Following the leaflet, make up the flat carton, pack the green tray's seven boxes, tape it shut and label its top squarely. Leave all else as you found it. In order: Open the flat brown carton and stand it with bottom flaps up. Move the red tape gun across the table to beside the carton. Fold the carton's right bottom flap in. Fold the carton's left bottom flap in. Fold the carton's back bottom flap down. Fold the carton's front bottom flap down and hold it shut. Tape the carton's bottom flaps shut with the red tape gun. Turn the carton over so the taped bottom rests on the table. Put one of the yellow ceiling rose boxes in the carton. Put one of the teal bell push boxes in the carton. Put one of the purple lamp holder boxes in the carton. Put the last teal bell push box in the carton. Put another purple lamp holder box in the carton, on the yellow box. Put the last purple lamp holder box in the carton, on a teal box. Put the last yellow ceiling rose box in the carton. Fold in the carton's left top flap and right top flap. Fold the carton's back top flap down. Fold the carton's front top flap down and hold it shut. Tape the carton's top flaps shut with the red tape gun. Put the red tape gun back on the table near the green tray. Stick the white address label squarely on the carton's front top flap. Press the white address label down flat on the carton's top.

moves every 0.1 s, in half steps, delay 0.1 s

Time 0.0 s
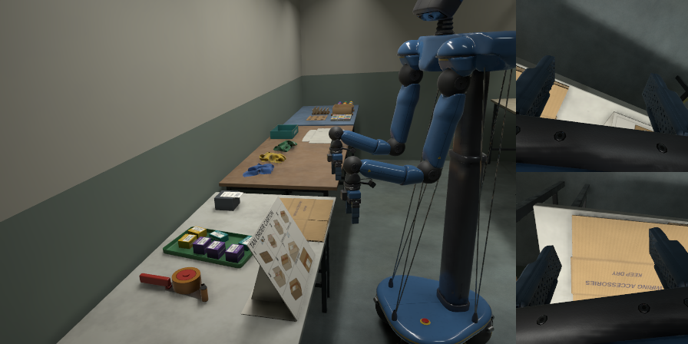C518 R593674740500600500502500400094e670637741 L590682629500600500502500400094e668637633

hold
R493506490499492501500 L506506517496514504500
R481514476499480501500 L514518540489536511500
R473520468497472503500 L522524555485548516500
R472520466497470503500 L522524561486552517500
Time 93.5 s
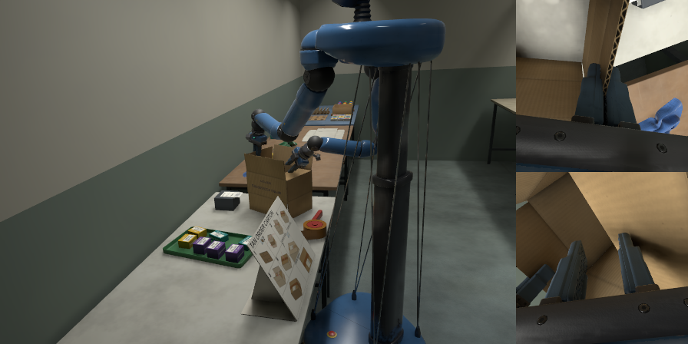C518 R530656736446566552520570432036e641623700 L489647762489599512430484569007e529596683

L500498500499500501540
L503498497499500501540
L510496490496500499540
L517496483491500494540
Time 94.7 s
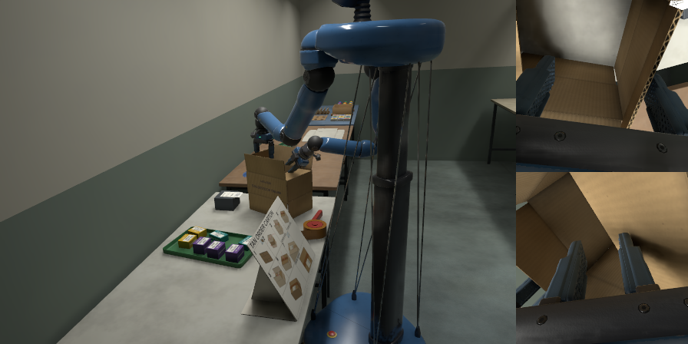C518 R530657735447567552520570432036e641623700 L501645750500600500428499570094e533602678

L527516476
L524520476
L524522476
L525524477
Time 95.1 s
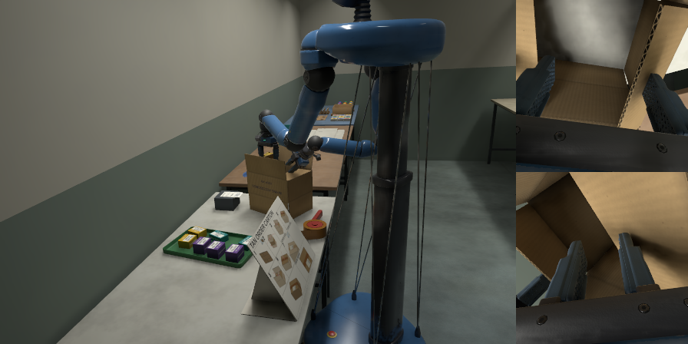C518 R531657735447567552521570431036e641623700 L506648745499600501428499569094e536607672

L525530477
L524534479
L520536480
R499502501 L515538484
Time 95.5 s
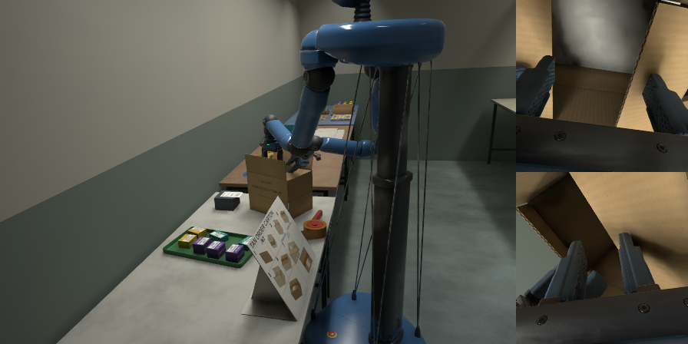C518 R531657735447567552521570431036e641623700 L511655740499600501428499569094e540611667

L513542487
L510540490
L507526493
L503510497
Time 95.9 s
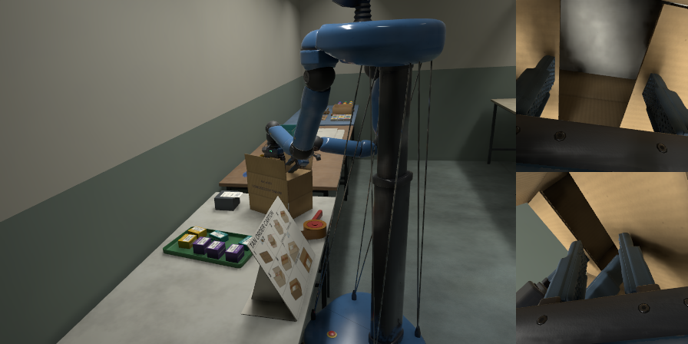C518 R531657735447567552521570431036e641623700 L513662738499600501428499570094e541613664

hold
hold
R535488484480506494464
R571476466460514492500
R582472454455520495500
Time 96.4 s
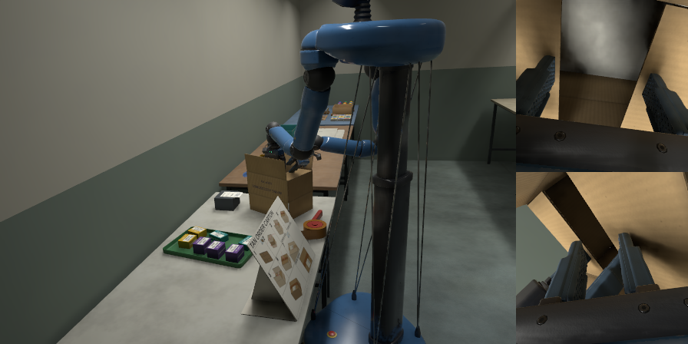C518 R536655733450573547520562424036e645623699 L513662738500600500428500570094e541613664

R579476451455526497500
R576478460456530499500
R572480476456532499500
R566482501456532499500
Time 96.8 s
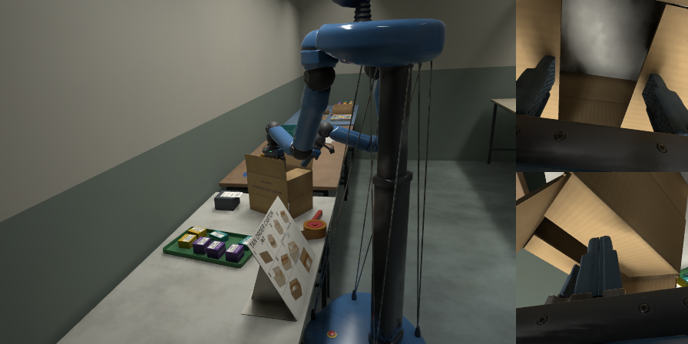C518 R552650724458586529503534406000e654621697 L513662738500600500428500570093e541613664

R562484525456530499500
R557484542455530500500
R553486552456530502500
R548486559458530500500
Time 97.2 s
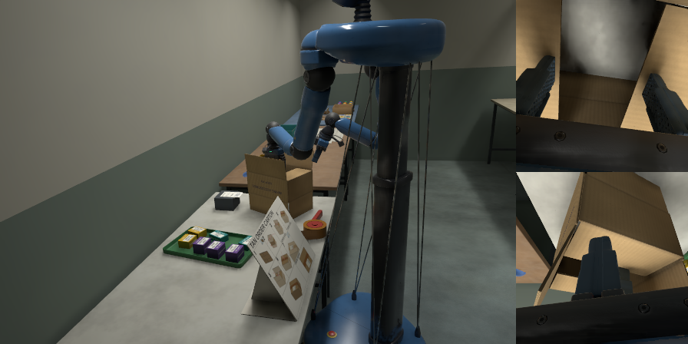C518 R566646730462592508480500402000e652621688 L513662738500600500428500570093e541613664

R541486561460530500500
R524488564465530504500
R502490566470530507500
R465496572475526506500
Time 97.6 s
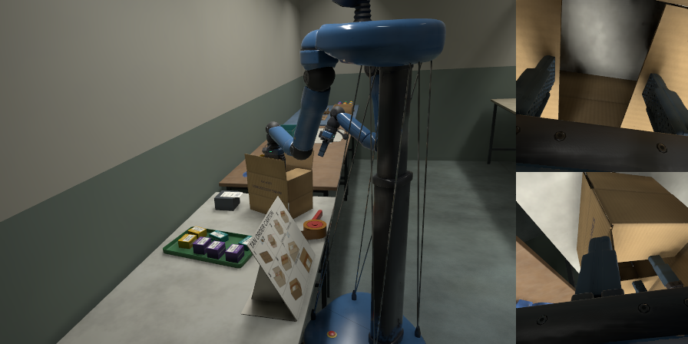C518 R573643743458590490459472413000e638623691 L513662738500600500428500570093e541613664

R431500575476520504500
R411500578475516500500
R401502580473514496500
R397502578475512494500
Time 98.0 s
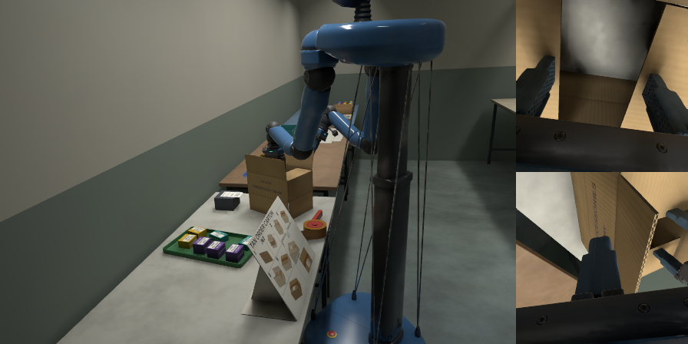C518 R558643760455587479448455427000e623622714 L513662738500600500428500570094e541613664

R403500573475510494500
R441500546484506496500
R479500516
hold
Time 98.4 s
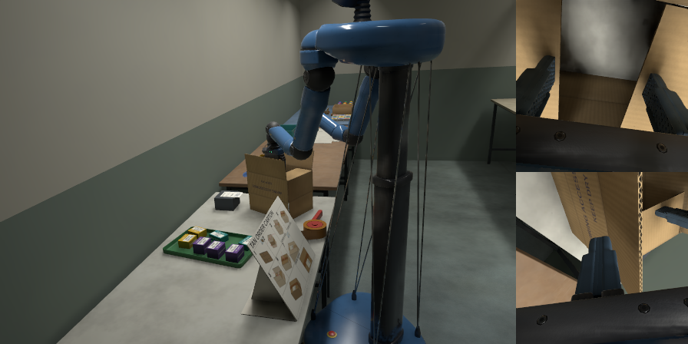C518 R541643773456584468442447438000e612616729 L513662738500600500428500570094e541613664

hold
hold
hold
R500502500
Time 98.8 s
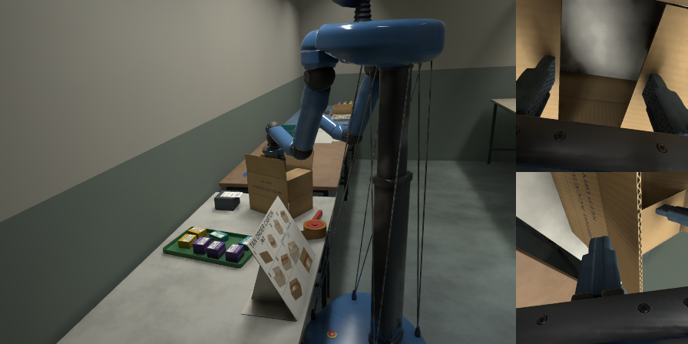C518 R541643773456584469442447438000e612617729 L513662738500600500428500570094e541613664

R500502500
hold
hold
R489496483500502500500
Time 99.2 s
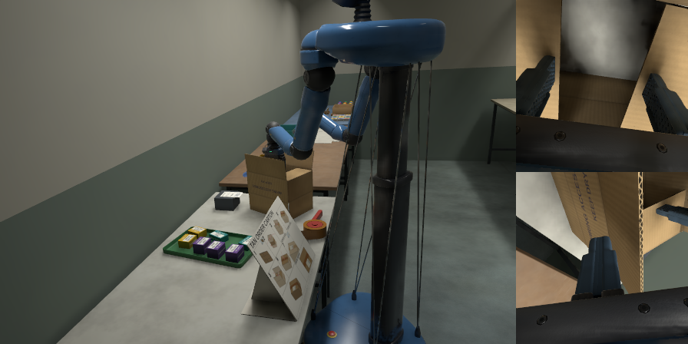C518 R541643773456584469442447438000e612617728 L513662738500600500428500570094e541613664

R476492468
R472488463
R470488468
R470492468
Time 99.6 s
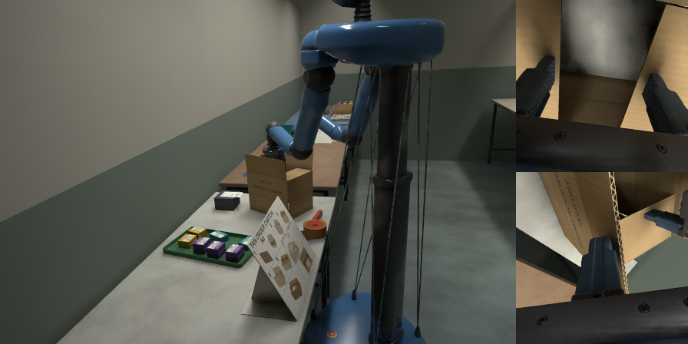C518 R536642766456585470442448438000e611617726 L513662738500600500428500570094e541613664

R470498468
R472506469
R472510469
R472516472
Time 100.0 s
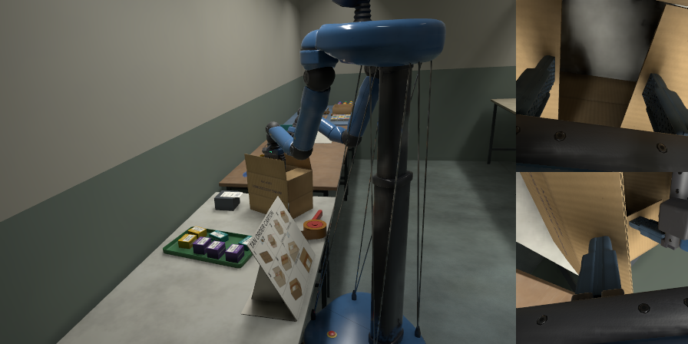C518 R530643759456585470442448438000e609618723 L513662738500600500428500570094e541613664

R473522473
R476526473
R479530476
R483534480
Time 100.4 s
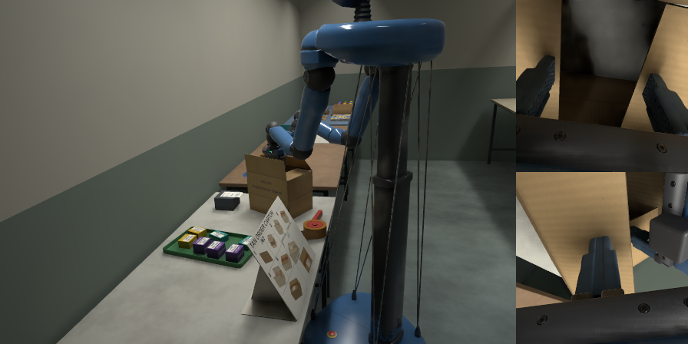C518 R524648753456584470442447438000e609618721 L513662738500600500428500569094e541613664

R487536485
R491536492
R496536496
R499536499
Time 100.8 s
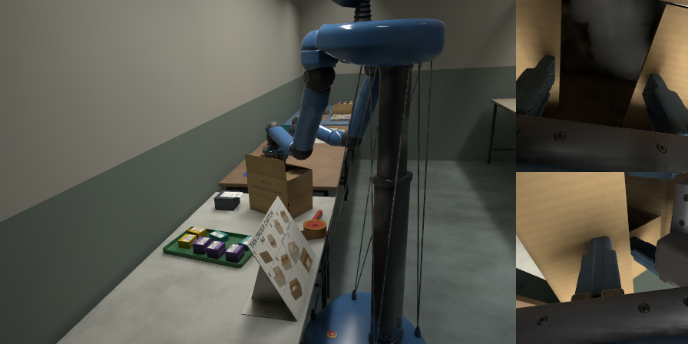C518 R522654751455584469442447438000e609618719 L513662738500600501428499569094e541613664

R501536501
R503532503
R504528504 L499496499500500500481
L500460494500496500500
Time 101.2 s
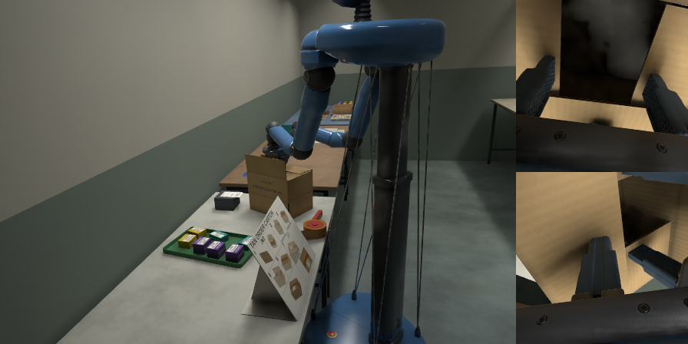C518 R521659750455584469442446438000e609619719 L513661738500600501428499570094e541613664

L503424491503488500500
L503418494514476503500
L504432493524464504500
L507446490525454503500
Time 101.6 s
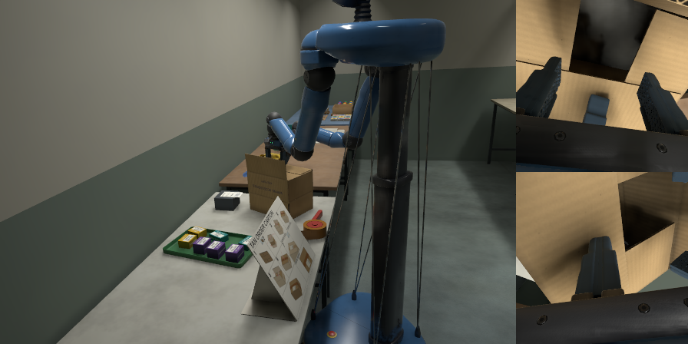C518 R522659751455584469442446438000e610619719 L514646736497599511417491556075e543615660

L507454490523448497500
L508460491521444496500
L507462490520442497500
L506464486518442496500
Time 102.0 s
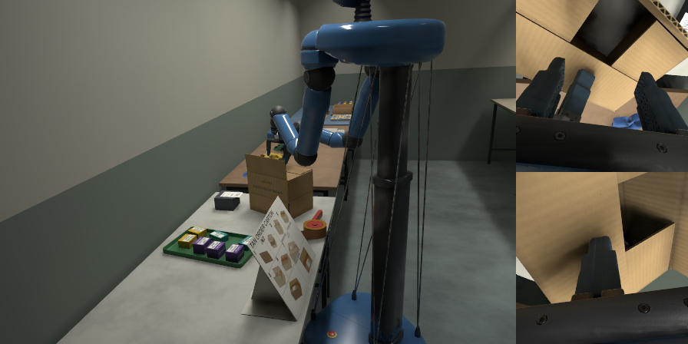C518 R522659751455584469442447438000e609619719 L516636733491596525402487515075e546618653

L504466482518442496500
L503474475516442496500
L500482469514444497500
L496488462514442497500
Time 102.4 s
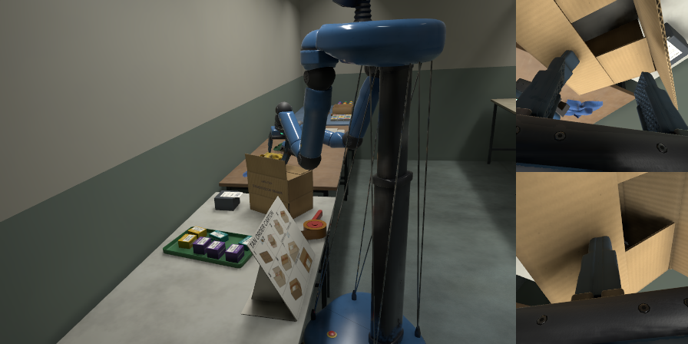C518 R522659751455584469442447438000e609619719 L517630727481593531405490471075e549620647

L494496455516442499500
L493502451517444500500
L494512452517448500500
L496542467513464499500
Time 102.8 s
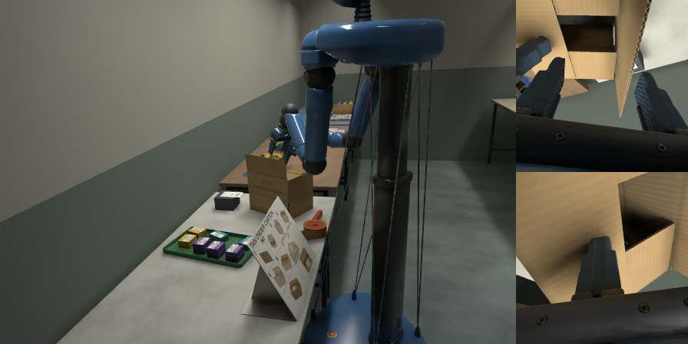C518 R522659751455584469442447438000e609619719 L516630717468589532426498433075e553623635

L497568486507482499500
L503558503503492500500
L514530517
L524512527
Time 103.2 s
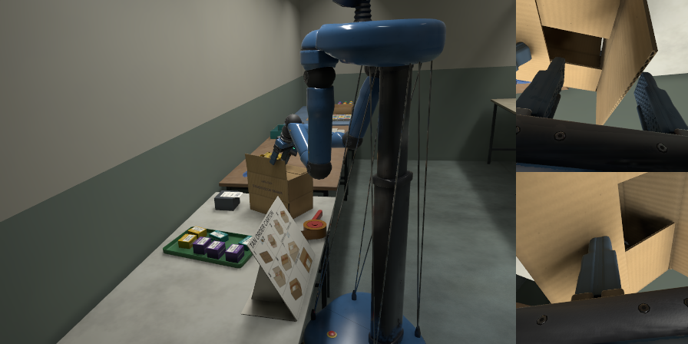C518 R522659751455584469442447438000e609619719 L517641716466588532432500427075e556623628

L527506532
L526506531
L524510530
L524516527
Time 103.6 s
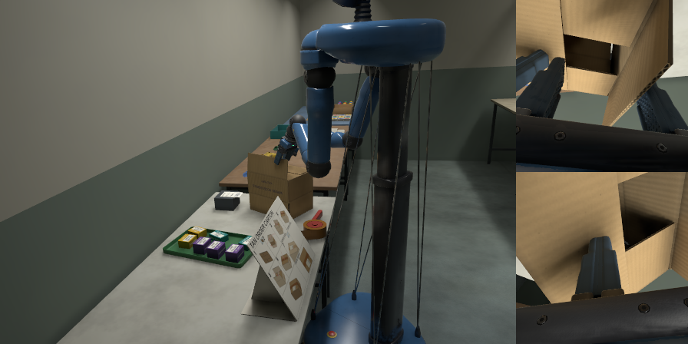C518 R522659751455584469442447438000e609619719 L523643722465588532432500427075e555623632

L521518527
L519524524
L518528521
L516532518
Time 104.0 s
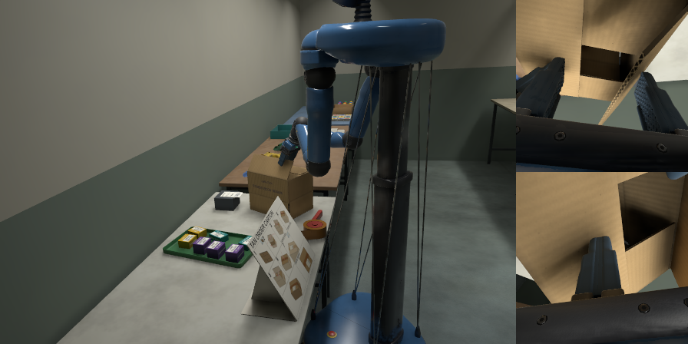C518 R522659751455584469442447438000e609619719 L527647727465588532432500427075e556623634

L513534515
L509536514
L507538513
L504540507
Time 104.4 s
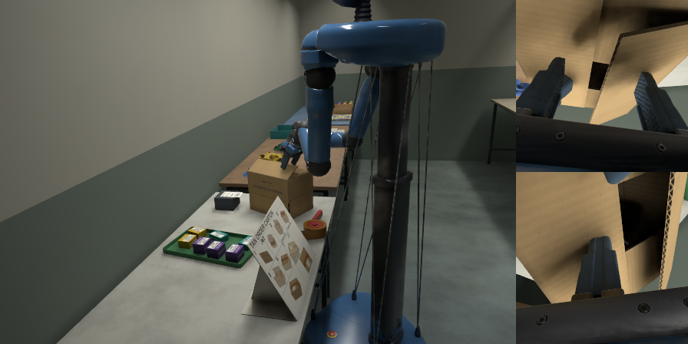C518 R522659751455584469442447438000e609619719 L530653730465588532432500427075e556623635

L500542503
L497538500
L496532499
L496522499
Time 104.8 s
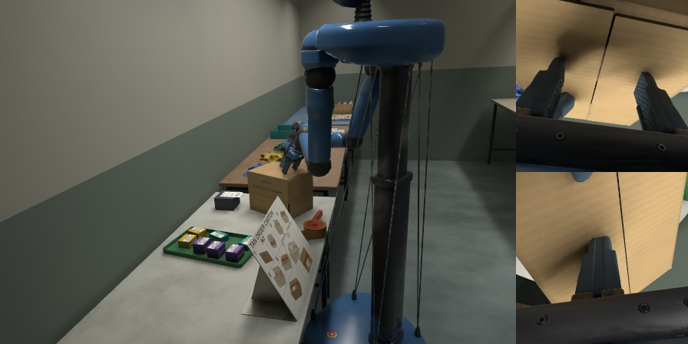C518 R522659751455584469442447438000e609619719 L530659731465588533432500427074e556623633

hold
hold
R521472515497504497540 L496522499497500497500
R544436529494510497540 L496522499496500496500
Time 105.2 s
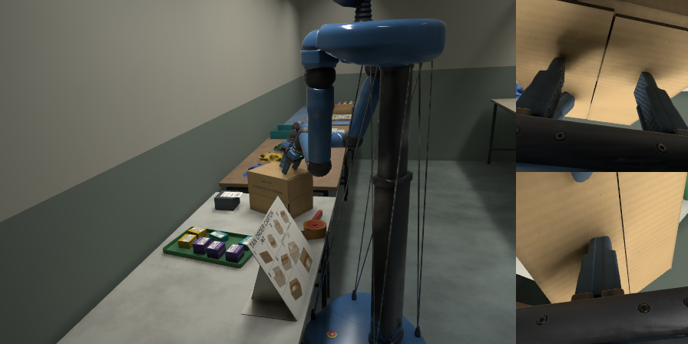C518 R524657751455584469441447439000e610619719 L530659731465588533432500427074e556623634

R565436525489524497540 L496524499491500492500
R578460509482536493540 L496524499486500486500
R581478495482540490540 L496524499480500480500
R578490484482538490539 L496524499479500476500
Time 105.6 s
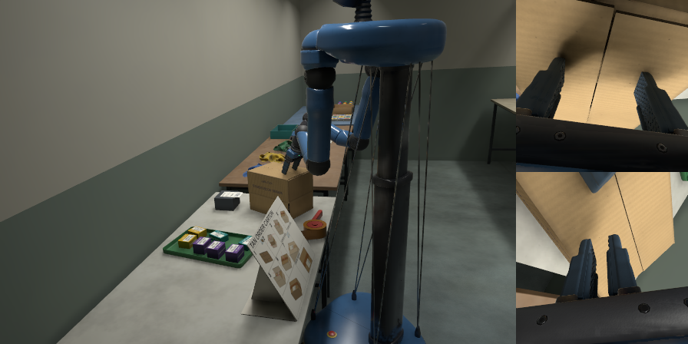C518 R539646753451583472427444460030e619622714 L530659731473593525432500427074e555622639

R569500473482534487500 L497524497479500476500
R563504464479532482500 L497524497477500477500
R556512454474530478500 L497524497479500476500
R549520442472528478500 L497524497480500477500
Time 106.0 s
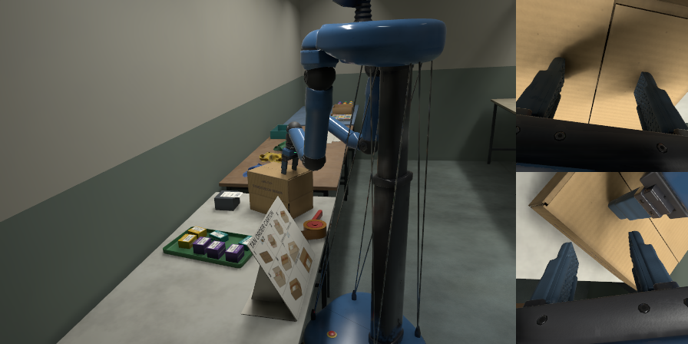C518 R554647745454584470414450489055e629623705 L530660731490599510432500427074e551620649

R536530421467524479500 L497522497483500483500
R524538402465518482500 L497520497487500487500
R509542394467514490500
R497544393475510497500 L499518496499500499500
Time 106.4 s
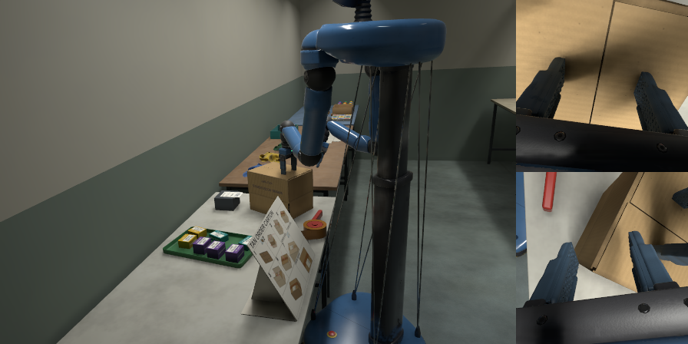C518 R560655725459580457409461514055e638623694 L530660731500600500432500427074e549618655

R491544393482508502500
R488546395486508503500
R487554400490508499500
R485564407496506490500
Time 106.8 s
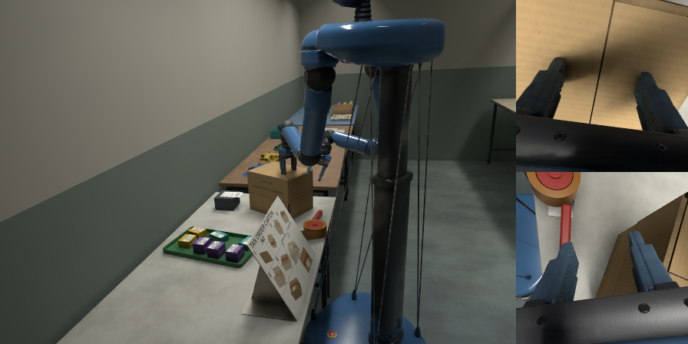C518 R558665701457576451410464524055e651621689 L530660731499600501432500427074e549618655

R483568415503506483500
R478568425507506476500
R473566434513504467500
R470564439517502463500
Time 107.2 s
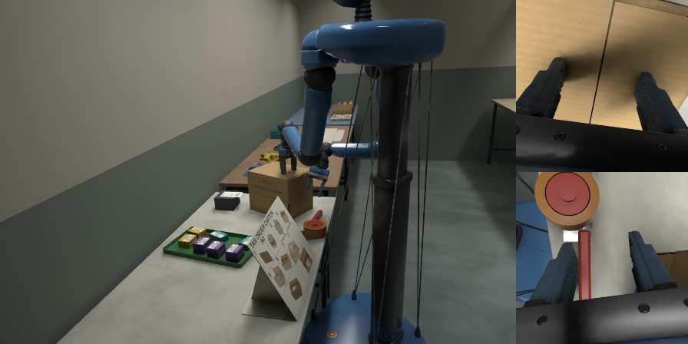C518 R554680684470585456406480526055e649622698 L530660731499600501432500427074e549618655

R470562442517502463500
R474558446517504466500
R483534466511502477500
hold
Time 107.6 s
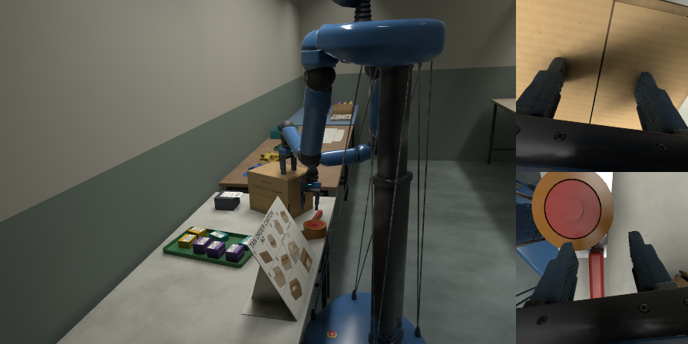C518 R549692673491594467404500527055e632624700 L530660731500600500432500427074e549618655

hold
hold
hold
hold
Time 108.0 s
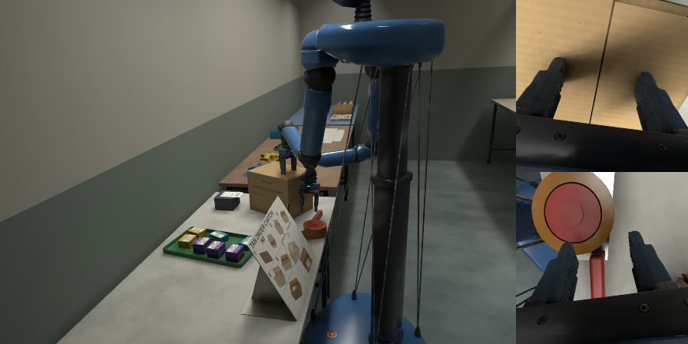C518 R549692673491594467404500527055e632624700 L530660731499600501432500427074e549618655

hold
R497500503
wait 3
R513528518500508500500
R528554534500516500500
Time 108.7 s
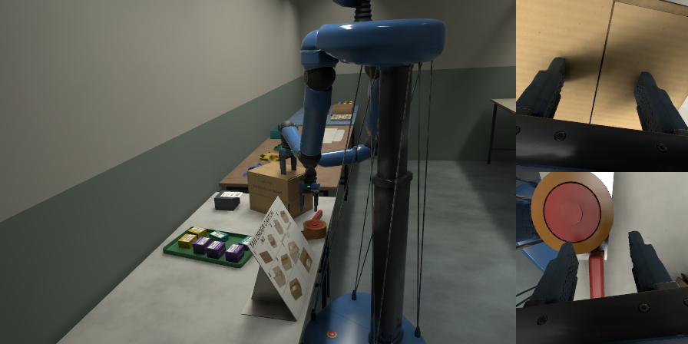C518 R548692673490594467404500528055e633623700 L530660731499600501432500427074e549618655

R533560538500518500500
R528556534500518500500
R519552524500512500500
R510548513500506500500
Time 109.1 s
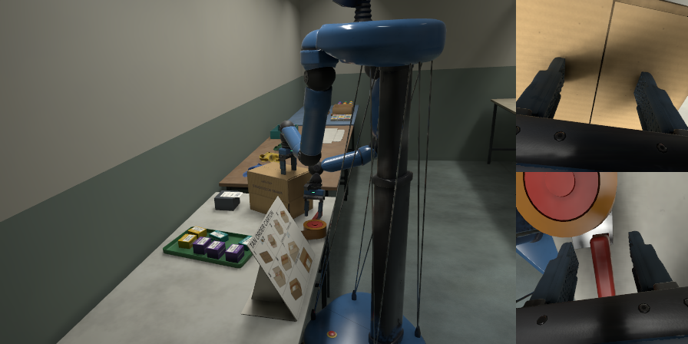C518 R556705681487594468408501540055e638623700 L530660731499600501432500427074e549618655

R501542504
R500538503
R500522503
R499508501
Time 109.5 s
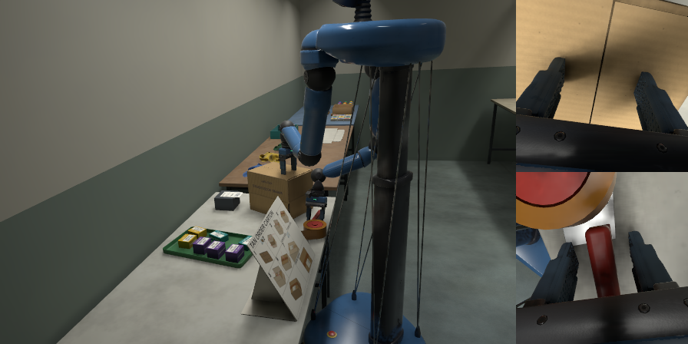C518 R556714682486594469409500541055e636623700 L530660731499600500432500427074e549618655

hold
R499500501500500500460
R499498501500500500460
R499500501500500500460
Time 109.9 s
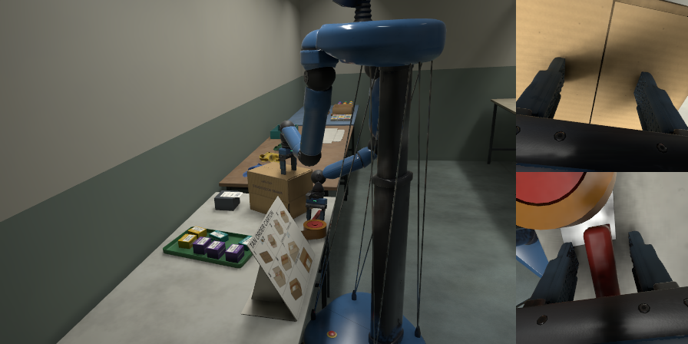C518 R556714682486594469409500541055e636623700 L530660731499600501432500427074e549618655

R499500501500500500461
hold
R500500500
hold
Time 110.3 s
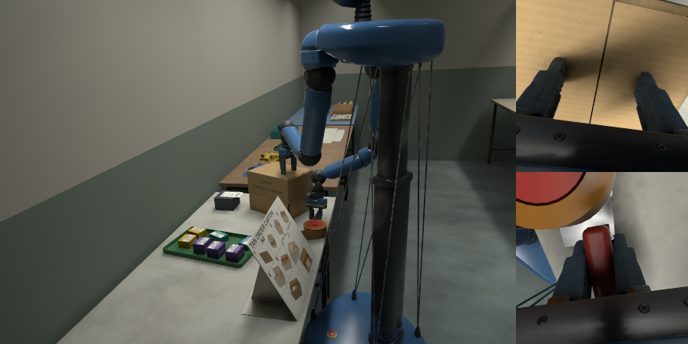C518 R556714682486594469409500541026e636623700 L530660731499600501432500427074e549618655

hold
R499500501
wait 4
R500462503
R503426508
R513412527
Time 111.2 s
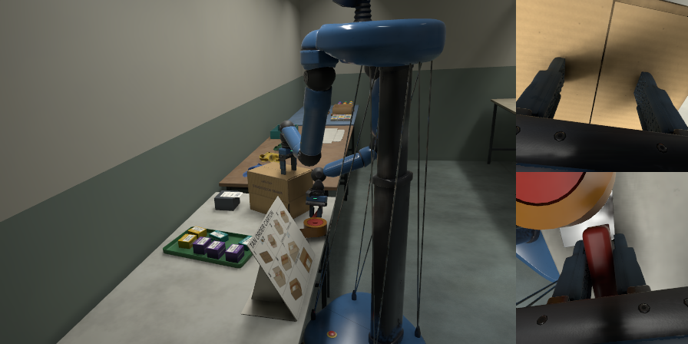C518 R557706682486594470409500541026e640623700 L530660731500600500432500427074e549618655

R527414549
R540418568
R546420579
R549422585
